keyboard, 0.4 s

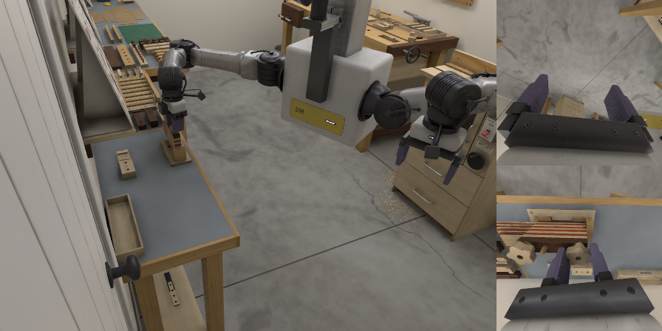R -238 639 1112, 0 100 0, 58 1 -81, 35. L 402 468 654, 0 100 0, -76 0 65, 94. Base. Camera 784, 1 59 81, 100 -2 0

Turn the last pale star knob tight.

R> z11
